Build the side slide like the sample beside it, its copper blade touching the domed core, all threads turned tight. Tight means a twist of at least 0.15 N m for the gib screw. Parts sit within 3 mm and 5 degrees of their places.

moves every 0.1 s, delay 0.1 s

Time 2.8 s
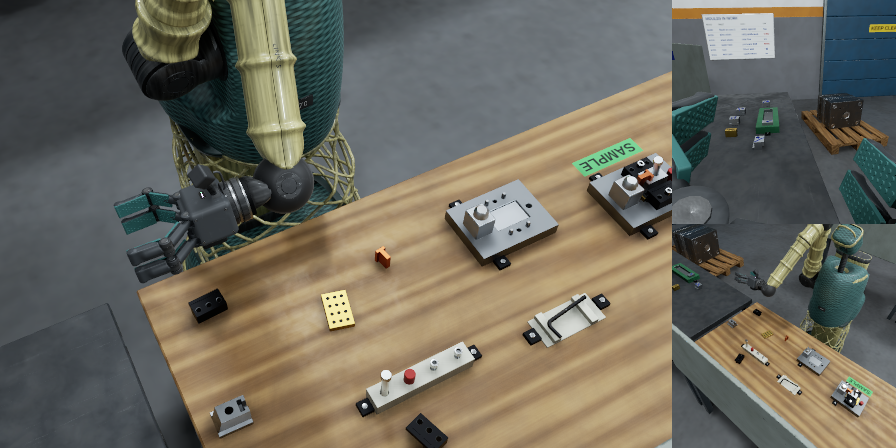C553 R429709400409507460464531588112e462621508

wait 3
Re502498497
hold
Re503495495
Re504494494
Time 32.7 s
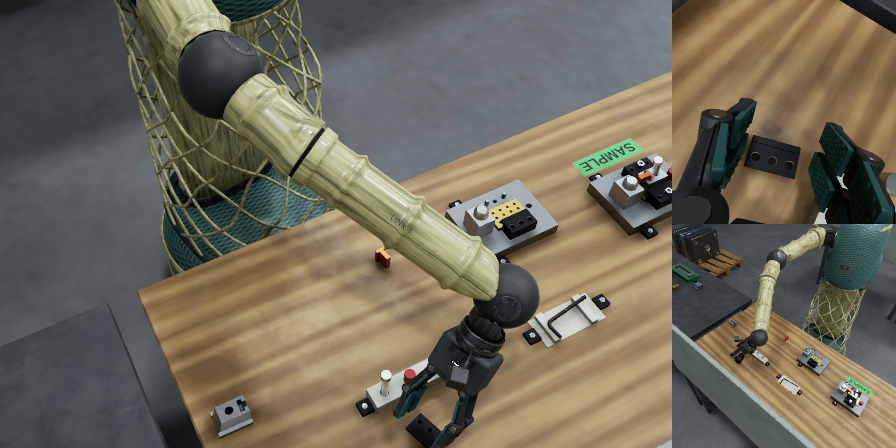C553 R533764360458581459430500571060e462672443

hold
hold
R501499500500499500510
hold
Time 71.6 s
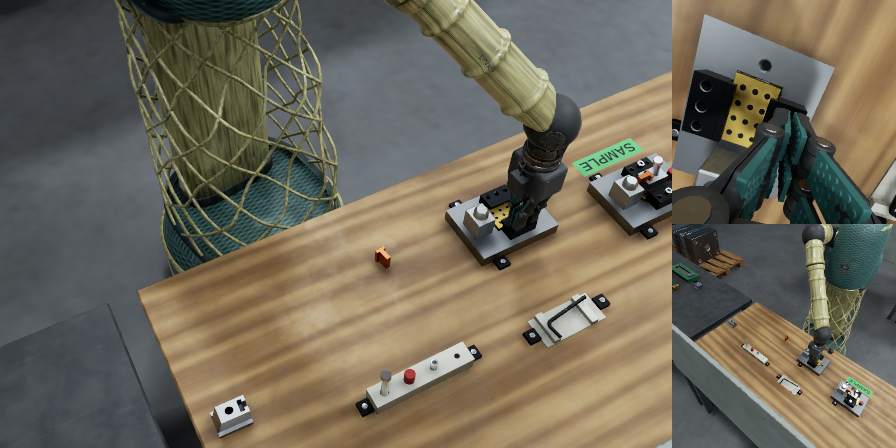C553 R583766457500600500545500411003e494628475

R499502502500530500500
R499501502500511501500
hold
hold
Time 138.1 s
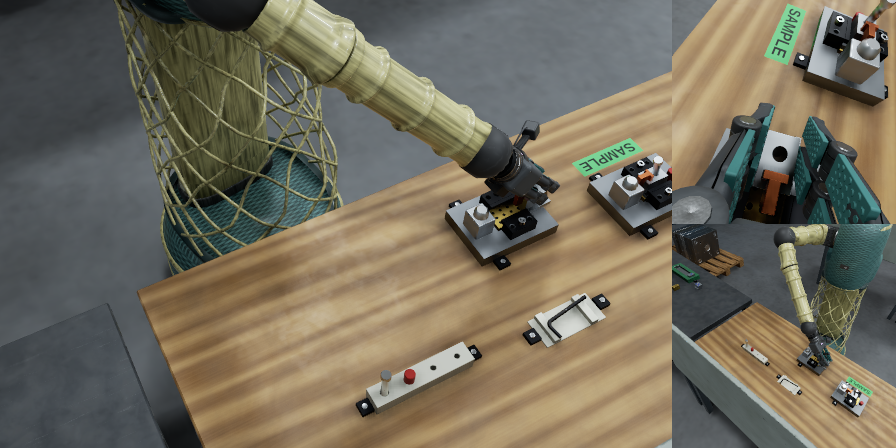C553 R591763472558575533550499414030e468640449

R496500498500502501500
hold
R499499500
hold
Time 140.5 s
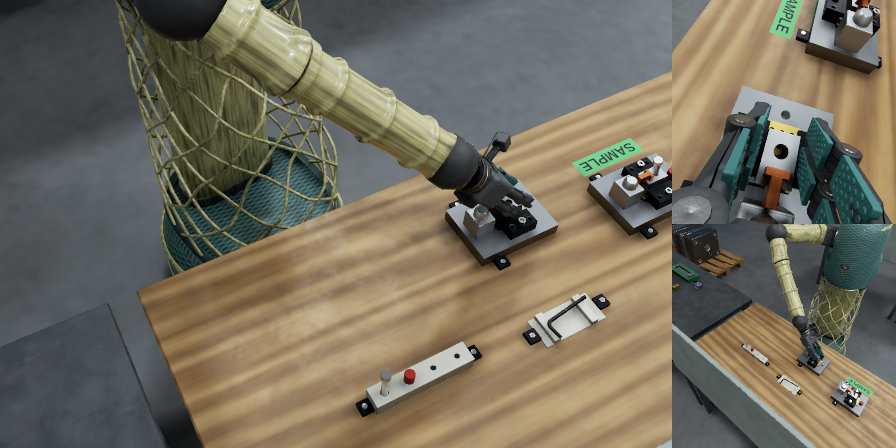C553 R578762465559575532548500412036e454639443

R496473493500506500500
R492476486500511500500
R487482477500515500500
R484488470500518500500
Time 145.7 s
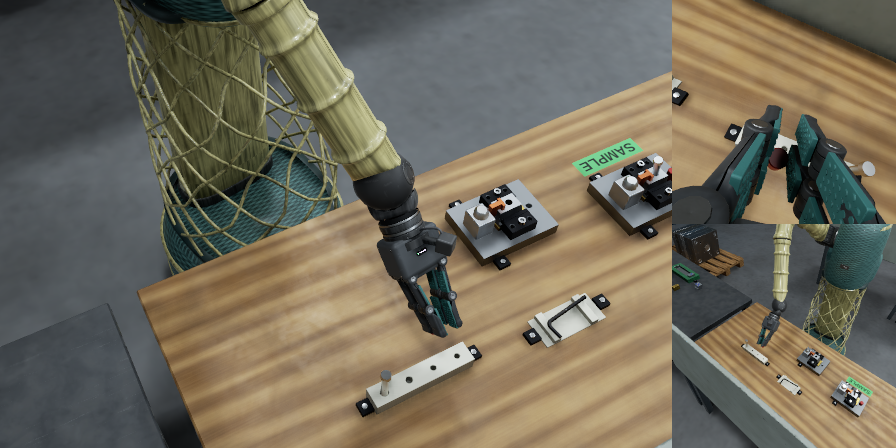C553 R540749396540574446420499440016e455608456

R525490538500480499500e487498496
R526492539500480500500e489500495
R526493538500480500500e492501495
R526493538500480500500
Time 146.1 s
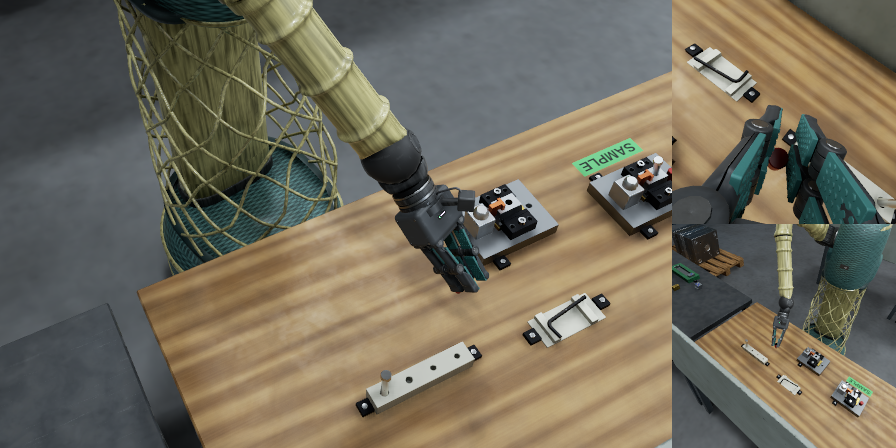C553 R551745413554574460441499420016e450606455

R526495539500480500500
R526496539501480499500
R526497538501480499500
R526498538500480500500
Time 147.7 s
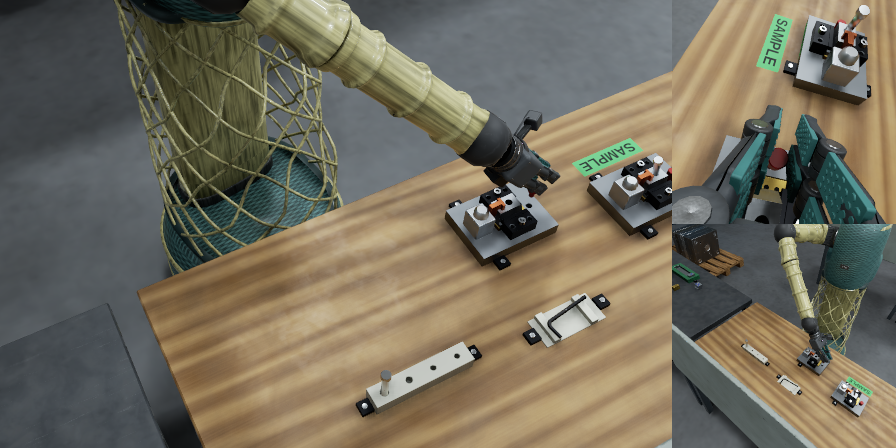C553 R591757472560574531545501411016e466634450

hold
hold
hold
R501504499
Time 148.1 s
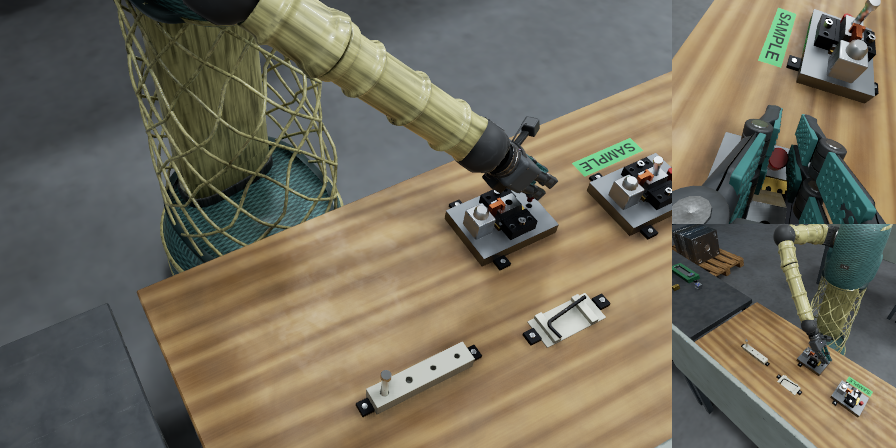C553 R591761472560574531546500411016e466638449

R501507498
R500509499
R500508500
R500507500
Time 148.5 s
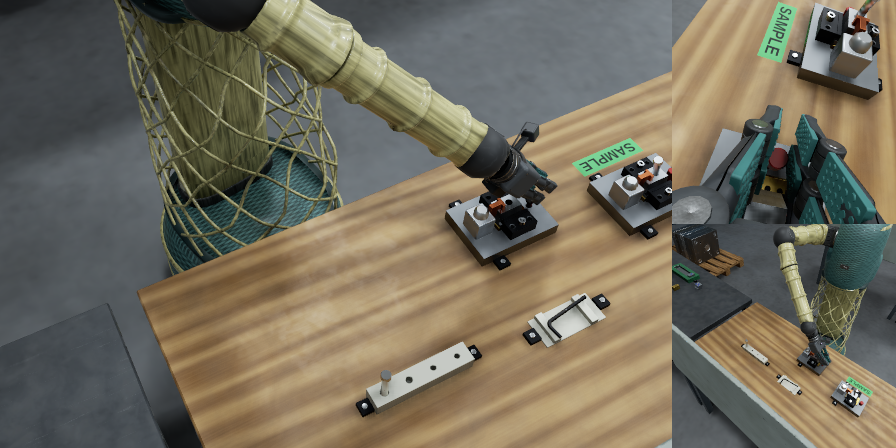C553 R591764472560574531546500411016e467640449

R500507500
R500507500
R500506500
R500504500
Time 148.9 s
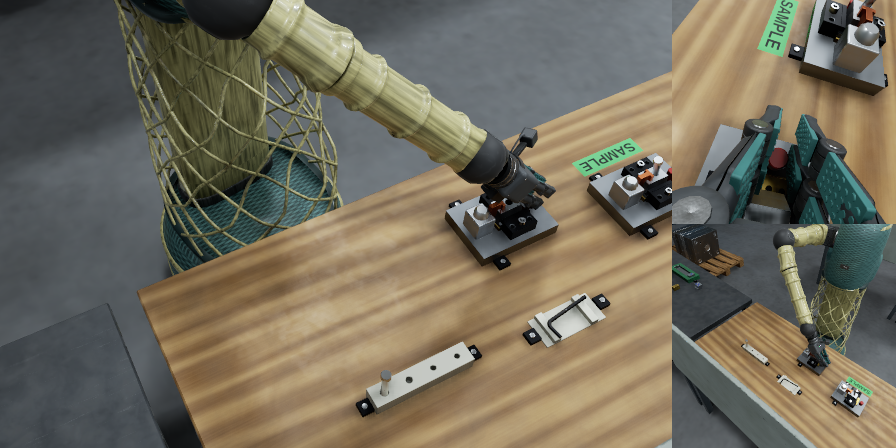C553 R591767472560574531546500411016e467643448

hold
hold
R500501500500500501515
hold
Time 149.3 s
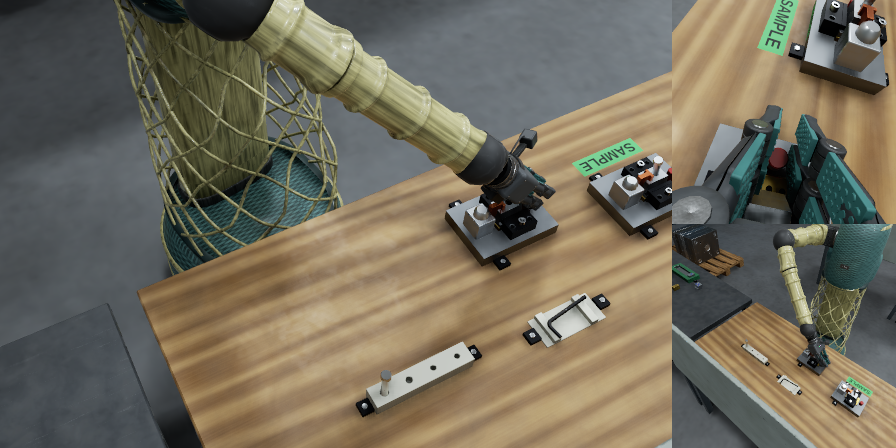C553 R591768472560574531546500411016e468643448

hold
R500500501
R500495501
R500487501
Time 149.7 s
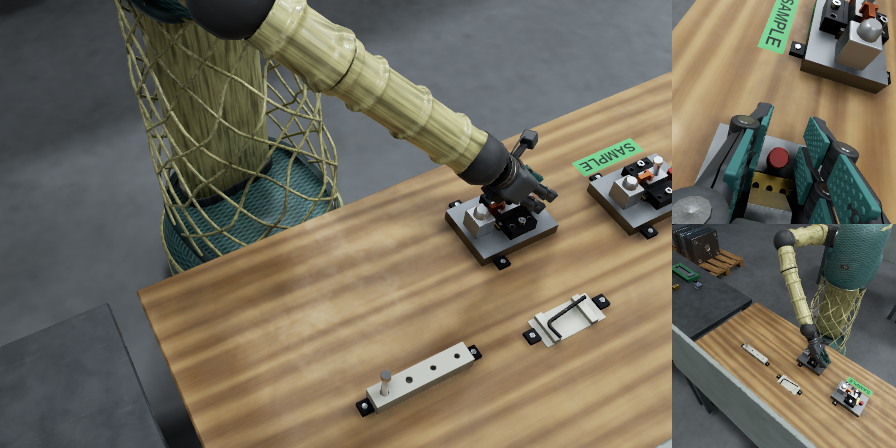C553 R591768472559574532546501411032e468643449

R495477494500503500500
R487468483500508500500
R479465471499511500500
R473471463499513501500
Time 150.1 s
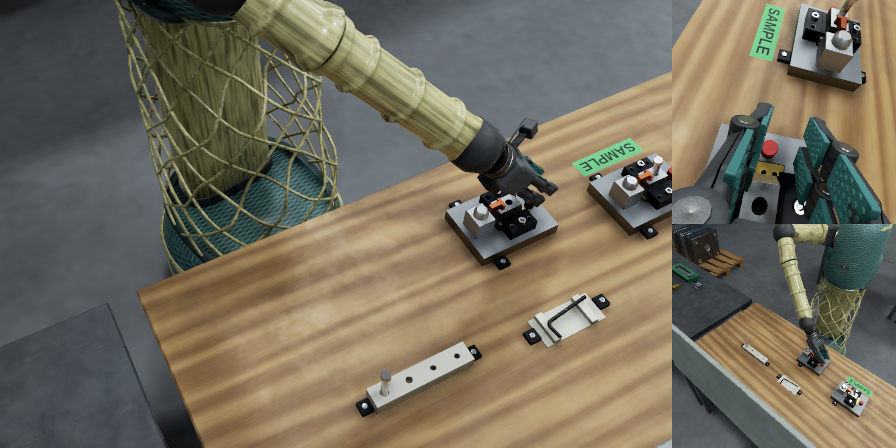C553 R588759468561574528541501409032e464634449

R471479460500513501500
R470484459500513501500
R469487457500513501500
R469488456500513501500
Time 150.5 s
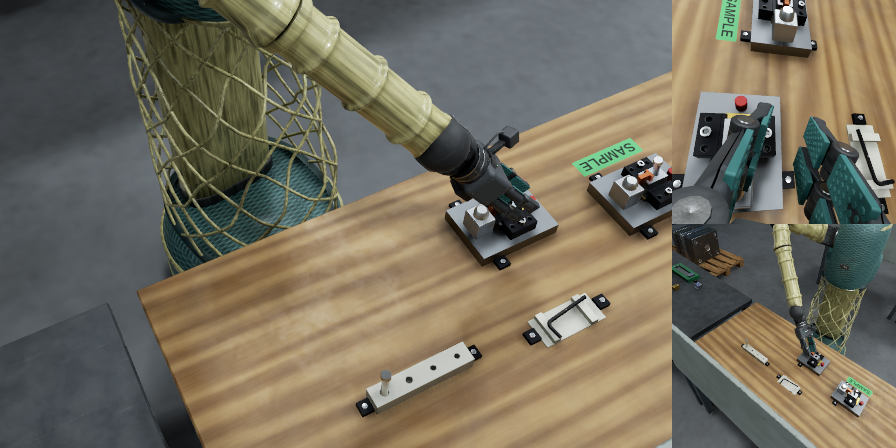C553 R574748449565575514520500402032e452621448

R468491457500513501500
R468493457500513501500
R469494456500513501500
R469495456500513501500
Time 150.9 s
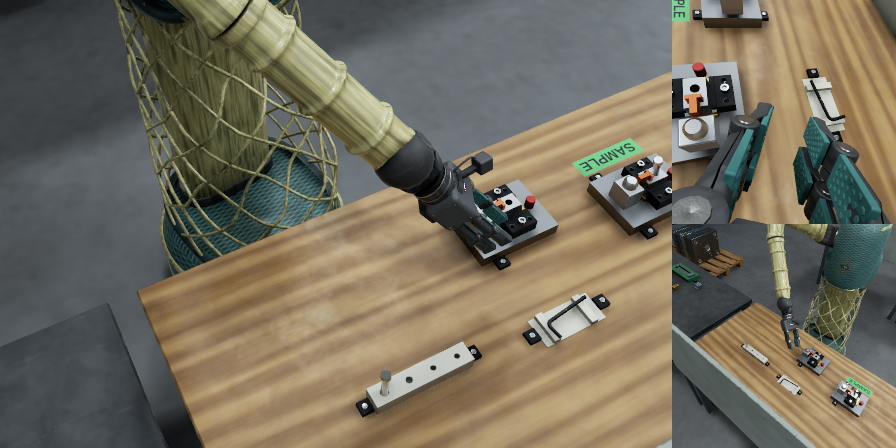C553 R560744430565576501501501400032e440615446

R468496456500513501500
R468498457500513502500
R468499456500513502500
R469499456499513501500
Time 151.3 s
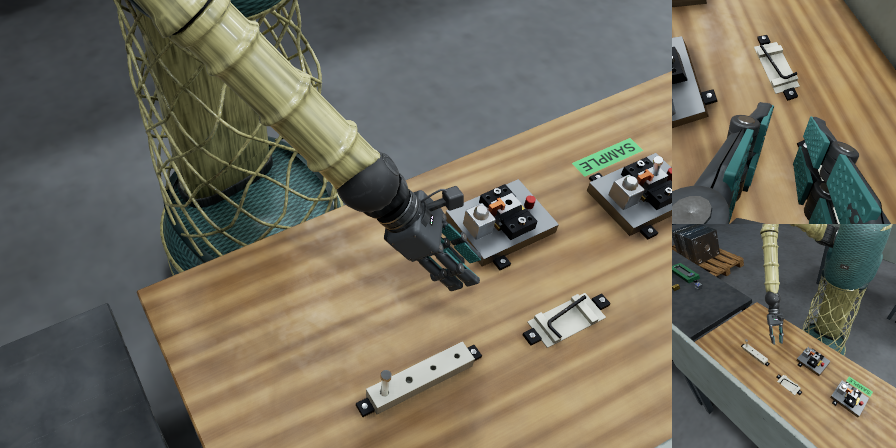C553 R546743410563577489481501402032e432611445

R468502456500514501500
R467504456500514501500
R468506457500513501500
R469508457500513501500
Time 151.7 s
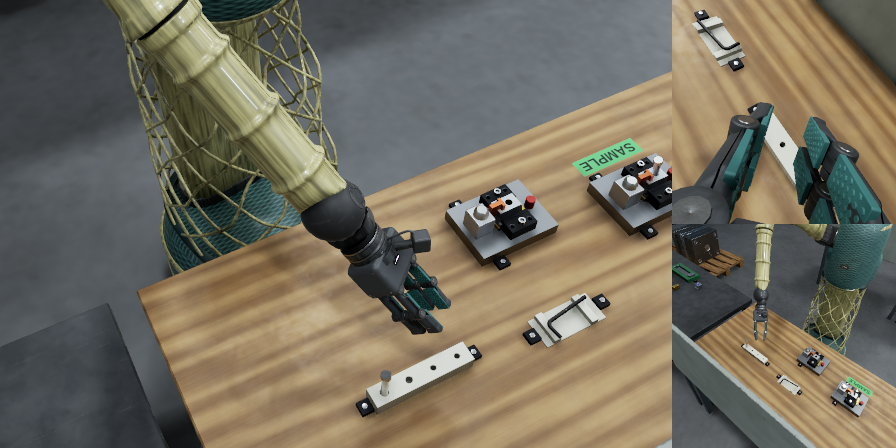C553 R532744391559578477462501408032e427610445

R473511463500512501500
R480512472500509501500
R488510484500506501500
hold
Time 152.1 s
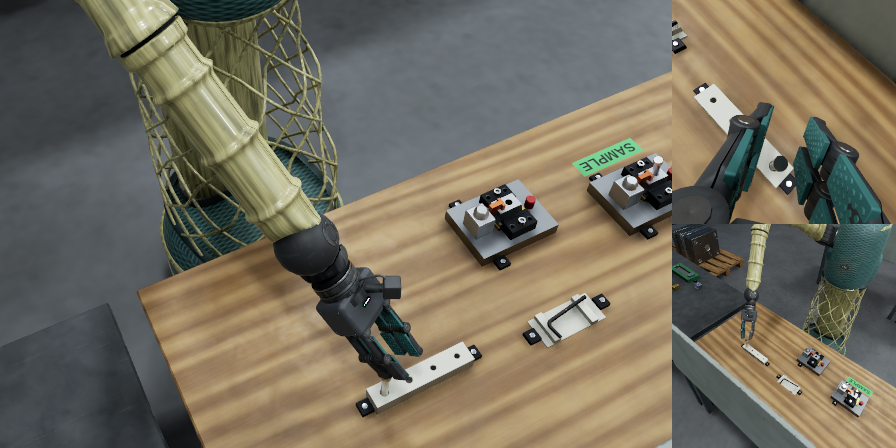C553 R522748377554578469449501414032e425613443

hold
hold
hold
hold
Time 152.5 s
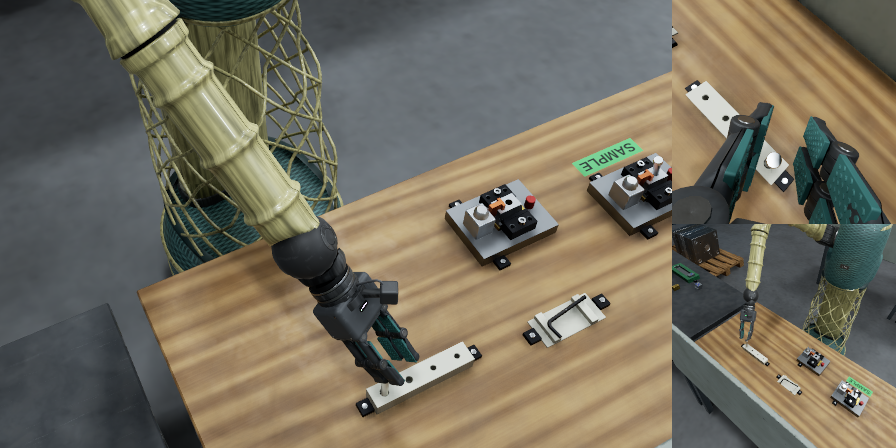C553 R520749376553579468447501415032e426614443

R500510500499500500500
R500520500
R500523500
R500518500
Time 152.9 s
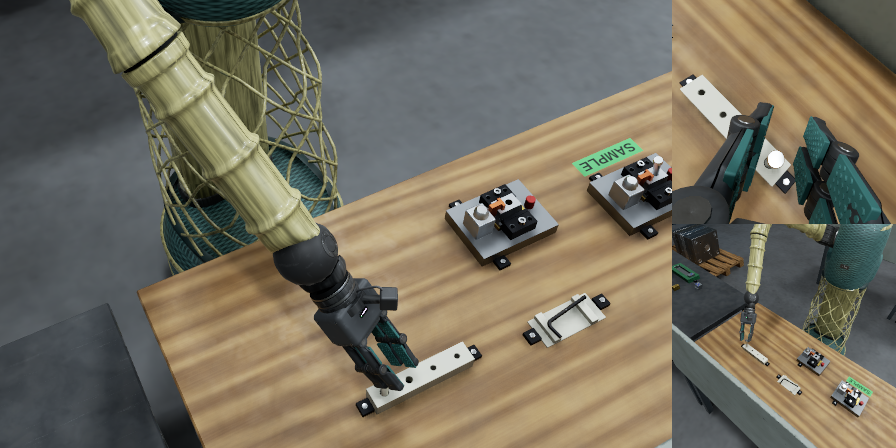C553 R520755376553578467447500415032e425617441

R500509501
hold
hold
hold
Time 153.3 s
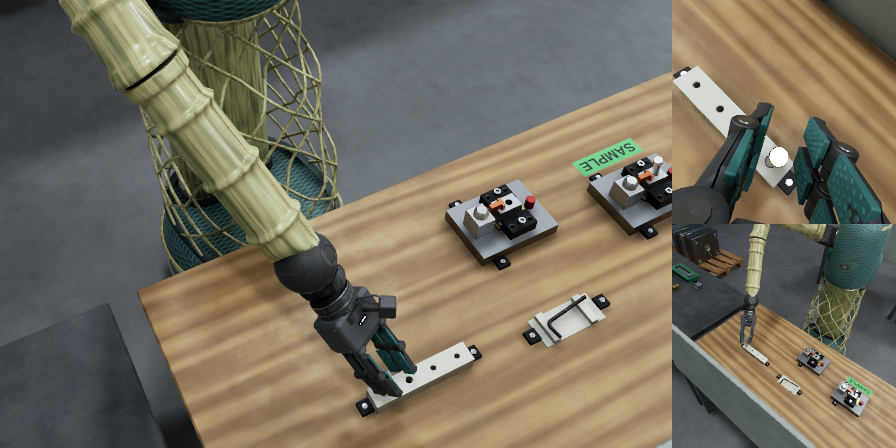C553 R520759376553578467447500415032e425622439

R501500500500500500468
hold
hold
hold
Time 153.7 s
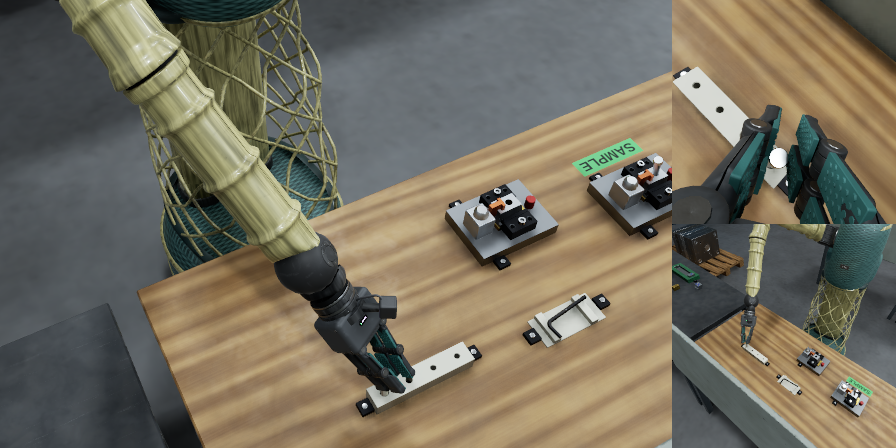C553 R521759376553578467447500415015e425622439

R500498500
R500491500
R500482501
R501472504500500499500
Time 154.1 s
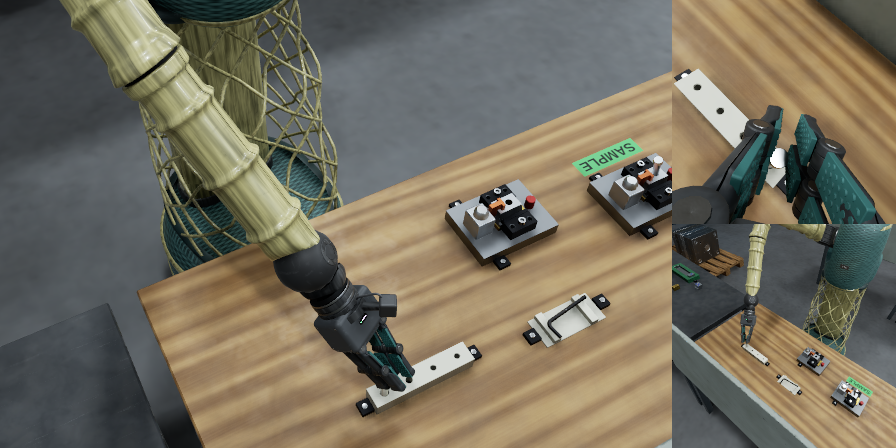C553 R521756376553578467447500415015e425621440

R504467508
R512466519501500498500
R520469531502500498500
R524475539502500497500
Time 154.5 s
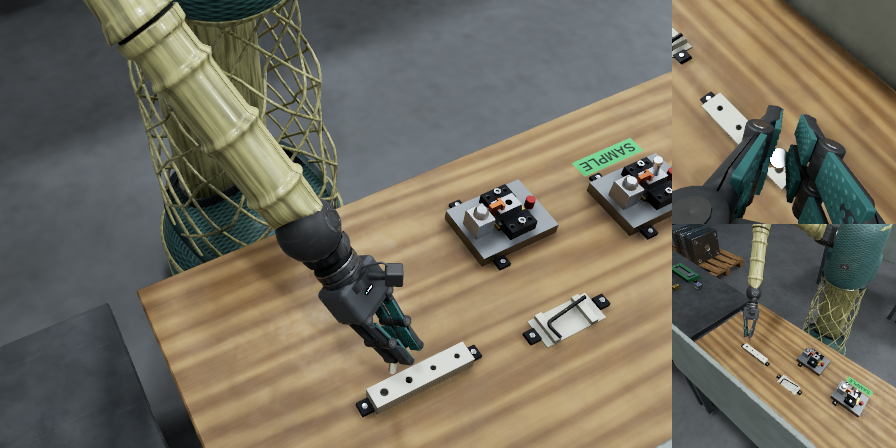C553 R524743381555577468447502415015e424610444

R526480542502500497500
R526484543502499497500
R526487543502499497500
R527490544502500496500e507494505
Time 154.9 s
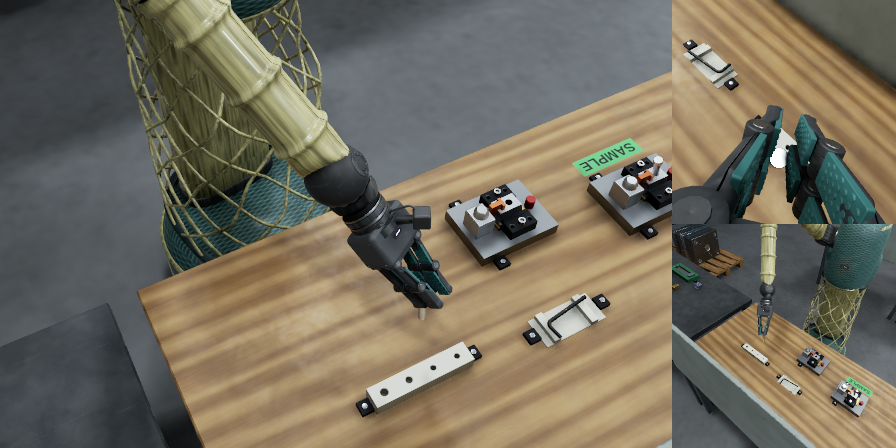C553 R535734399558575470447507415015e427602449

R528491545502500496500e509496505
R528492545502500497500e509499503
R527494545502500497500e510501502
R527496545502499497500e512503501
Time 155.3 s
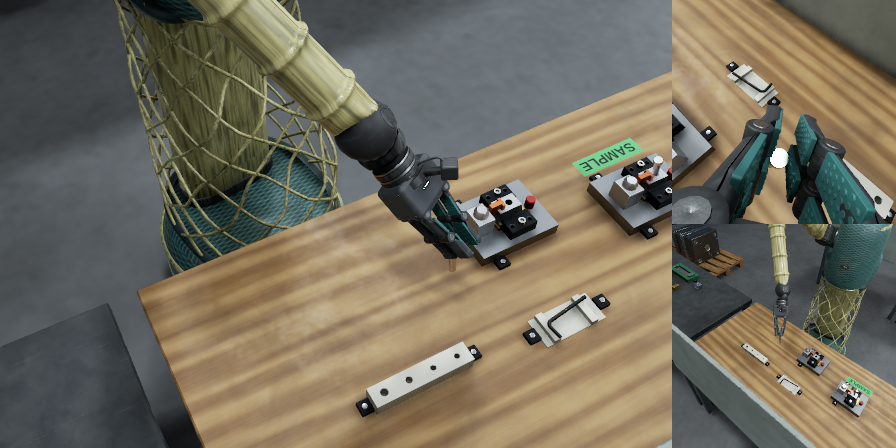C553 R547731419562573471447511416015e431600452

R528497545502499496500e513505500
R528498545502499496500e514507500
R528499545502499496500
R528502545502500497500
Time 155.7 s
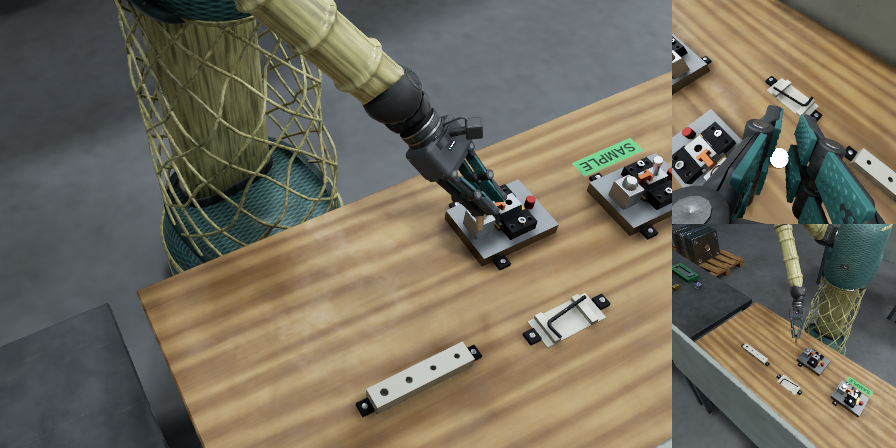C553 R559730438566571474449516416015e437601453

R527505544502500497500
R526512543502500496500
R523518538502499496500e520529492
R514522522
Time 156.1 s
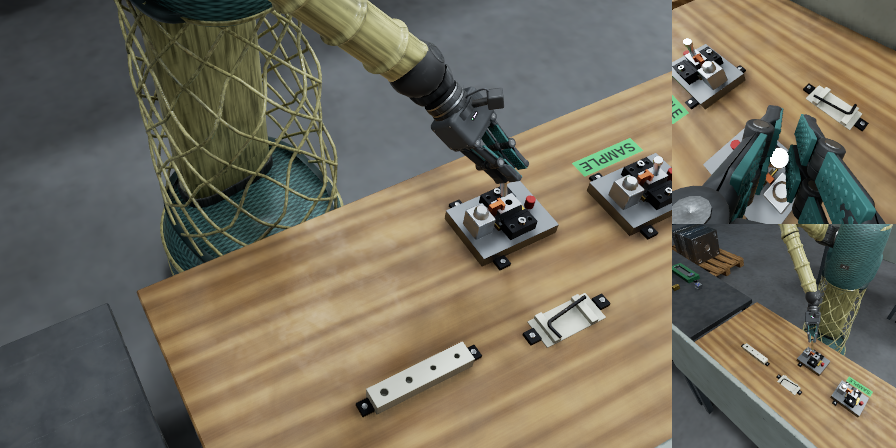C553 R571734457569568475449521417015e446608452

R505522508501500499500
R500514501
hold
hold
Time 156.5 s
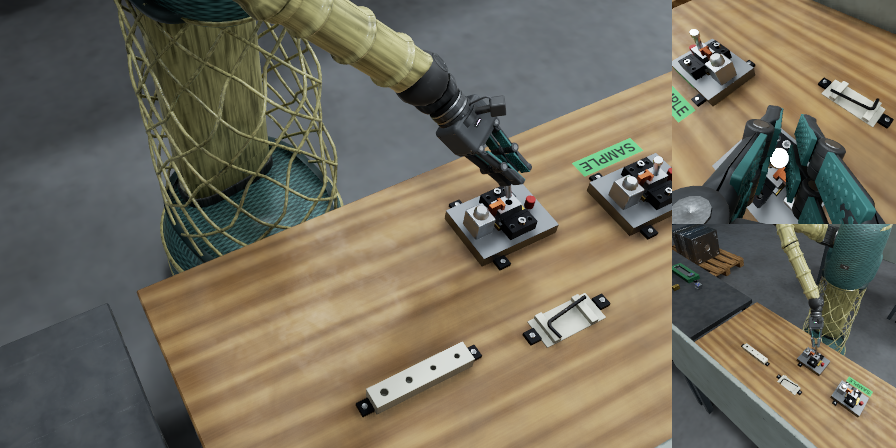C553 R573741461570568476450523417015e451617449

hold
R501504501
R501508501
R502508501
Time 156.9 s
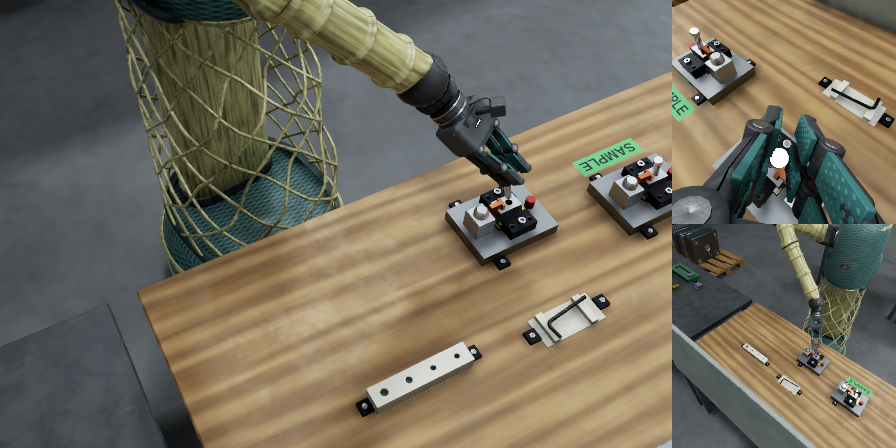C553 R573742461570568476450523417015e451618449

R502506501
R501505502
R501503501
hold
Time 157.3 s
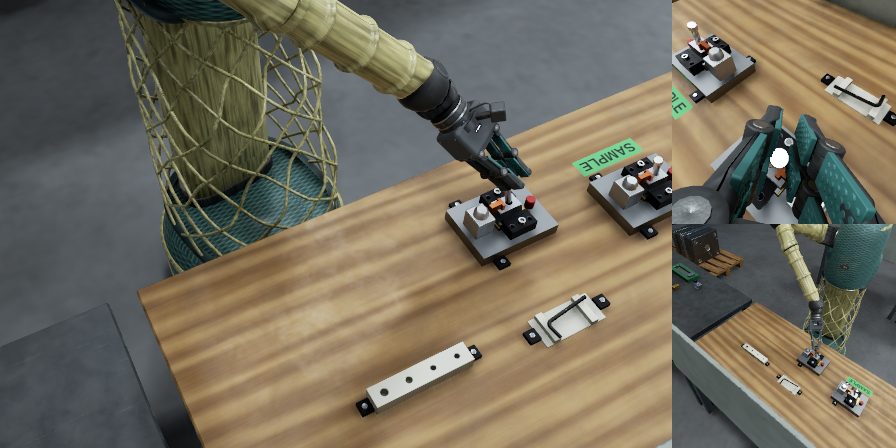C553 R574745461570568476450523417015e452621448

R500500500
hold
hold
R501506501
R503512502
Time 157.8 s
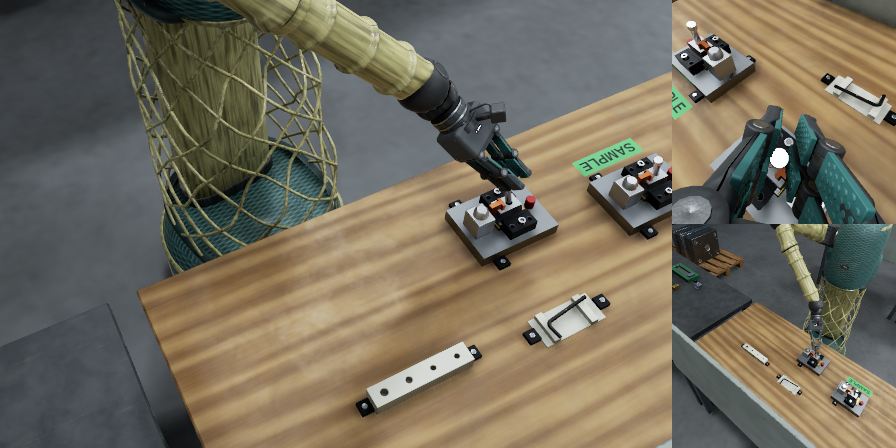C553 R574745461570568476450523417015e452621448

R503515502
R503514502
R502510502
R500505501
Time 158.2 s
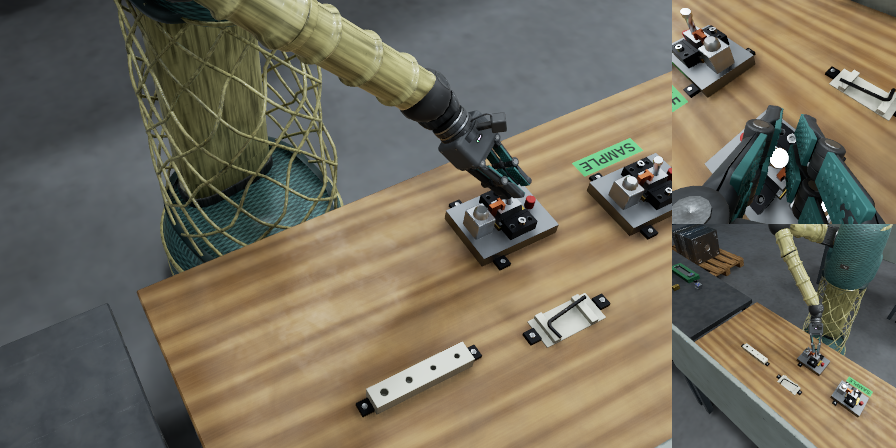C553 R575752462570568476450522417015e454627446

R499502500
R498501499
hold
hold
R499500500500500500535
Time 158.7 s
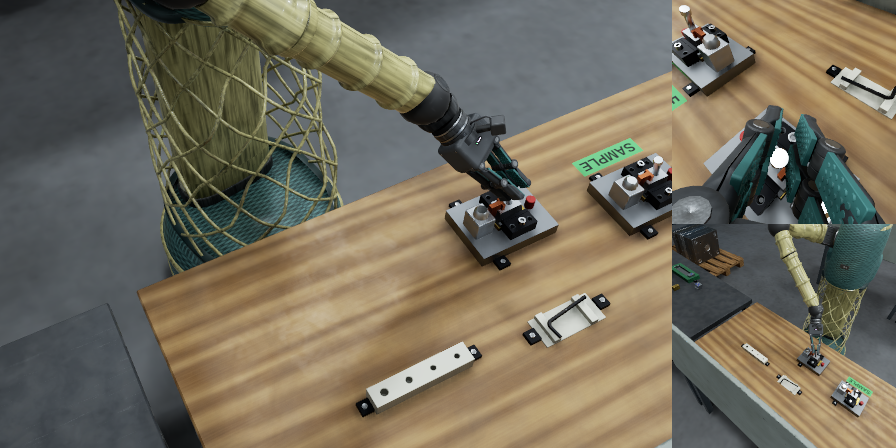C553 R575752462570567476450523417015e454629446

hold
hold
hold
hold
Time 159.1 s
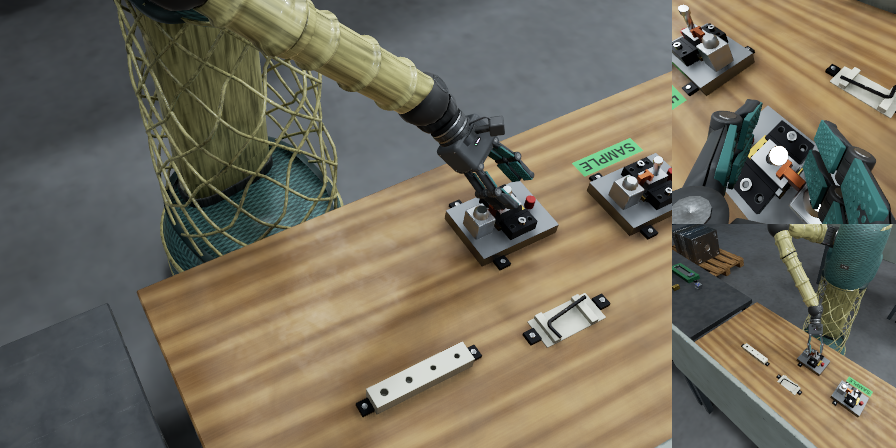C553 R575753462570567476450523417050e454629445

hold
R499496499
R497489499e499485505
R494480500e495477506
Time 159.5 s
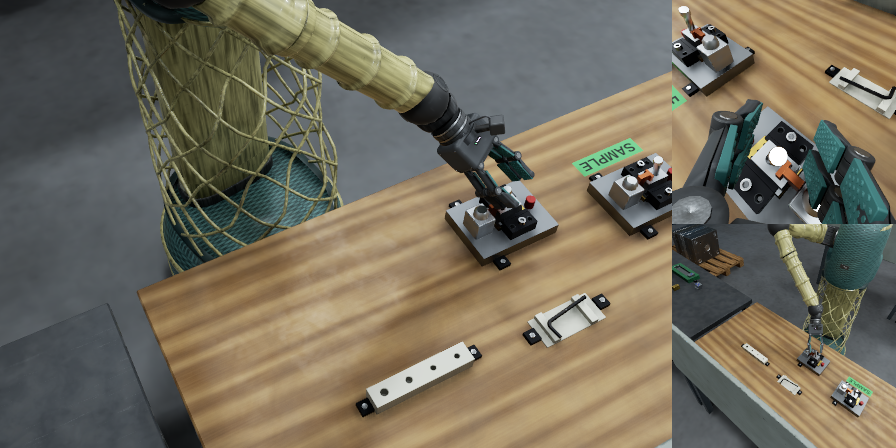C553 R575751461570567476450523417050e453629445

R492473502e490473506
R489468503e486470507
R486466506e484467509
R487469507e485470509
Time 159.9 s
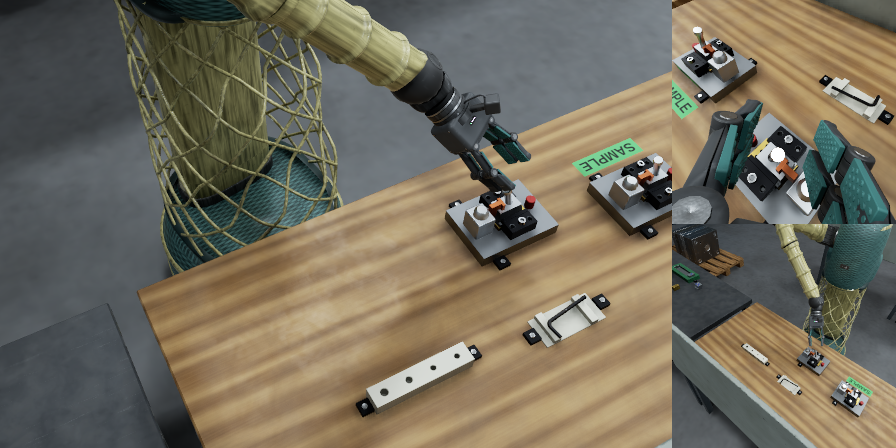C553 R571739462570567476450523417050e449618448

R490476507e489477508
R494486505e494485506
R498495501e498493503
R500499500e500498501
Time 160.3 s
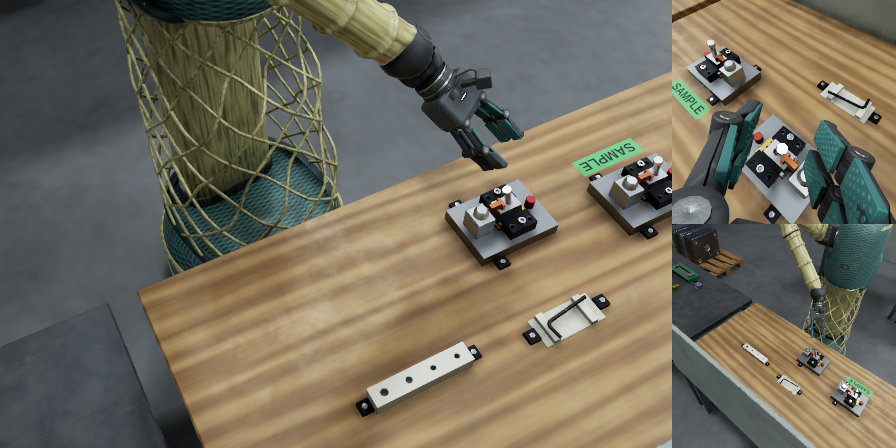C553 R567730465570567476450523417050e444608451

hold
hold
hold
hold
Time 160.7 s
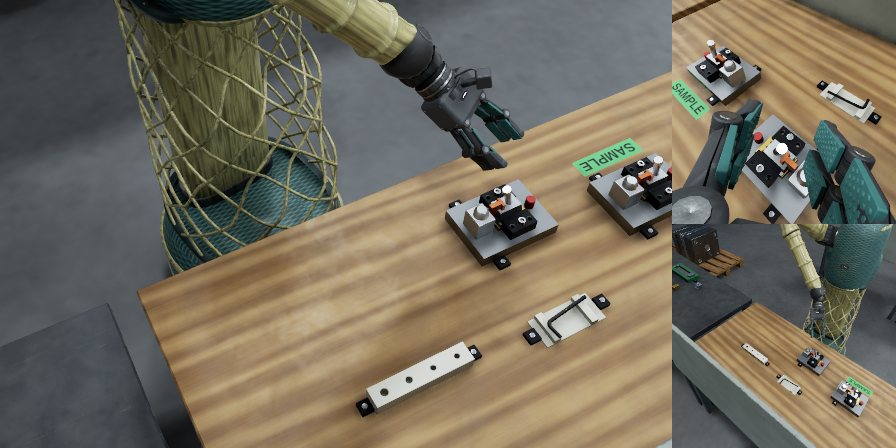C553 R567730465570567476450523417050e444607452

hold
hold
hold
hold
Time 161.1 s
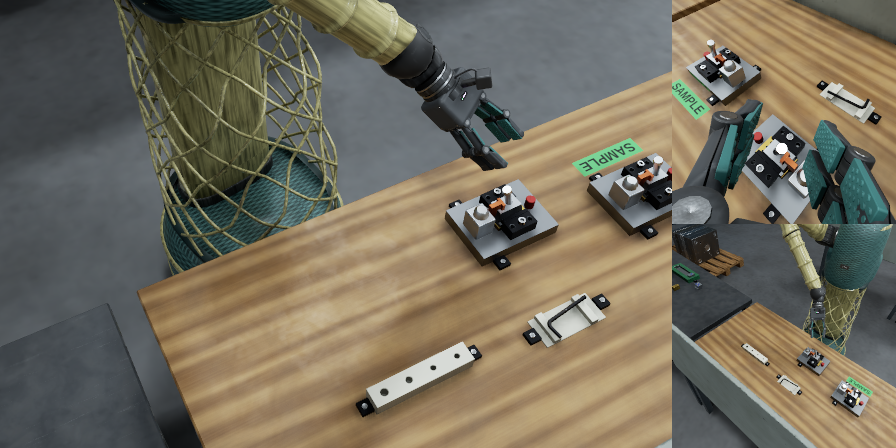C553 R567730465570567476450523417050e444607452

done
